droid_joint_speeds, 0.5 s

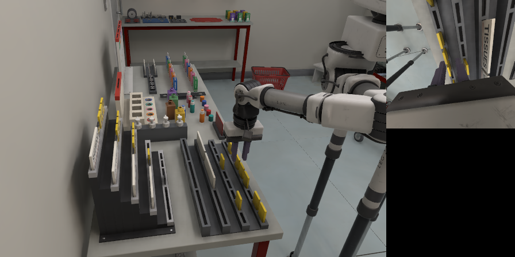R joints -87 101 96 140 88 77 25, 539 96 93, 1 0 -100, 97 23 1, 24. Torso joints 665. Base. Camera 661 870 656, 3 -86 -52, -100 -5 3

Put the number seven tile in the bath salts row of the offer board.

[-0.02, -0.03, 0.11, 0.05, 0.12, -0.04, -0.04, 0.78, 0.000, 0.000, 0.000, 0.000]
